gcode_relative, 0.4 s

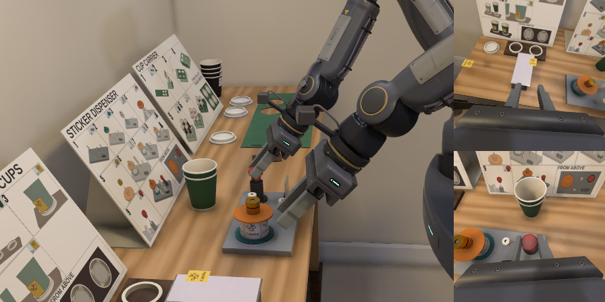R 540 -89 894, 63 11 -77, 18 -98 0, 32. L 434 291 997, 67 6 -74, 9 -100 0, 34. Base. Camera 349 1086 1444, 19 -90 -39, -98 -18 -7

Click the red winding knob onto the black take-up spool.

T1 G91 G1 X0.5 Y-0.2 Z-12.1 A0.4 B-0.2 C0.0 S0.0
T2 G91 G1 X-0.4 Y0.0 Z0.2
